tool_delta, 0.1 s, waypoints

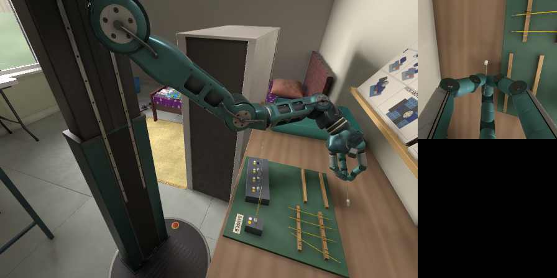R 445 433 449, 26 92 -29, -61 39 69, 0, tips 0 -10 152, 4 2 152, -3 2 152. Base. Camera 572, 1 55 83, 100 -2 0

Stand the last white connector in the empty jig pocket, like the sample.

R516542467499501500500t500508496i490494493m509496495 B500500500
